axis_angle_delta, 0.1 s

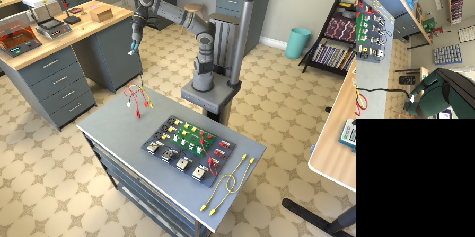R 448 -137 1258, 29 -37 -88, 77 63 -1, 6, tips 13 26 105, 13 50 105, 5 38 53. Base. Camera 1007 602 1758, -51 -45 -73, -62 78 -5

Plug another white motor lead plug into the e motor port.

position: 0.0 0.0 0.0; gripper: 0.0; thumb: 0.2 2.1 -0.8; index: 0.4 -2.0 -0.9; middle: 0.0 0.0 0.0
